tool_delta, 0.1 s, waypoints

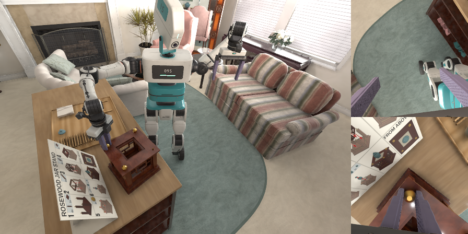R -318 701 531, -1 100 0, 28 0 96, 24. L 316 450 857, 0 100 0, -100 0 -9, 128. Base. Camera 1716, 4 67 74, 100 -6 0

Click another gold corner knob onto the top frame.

R501500500499499500516 L499499500 B500500500
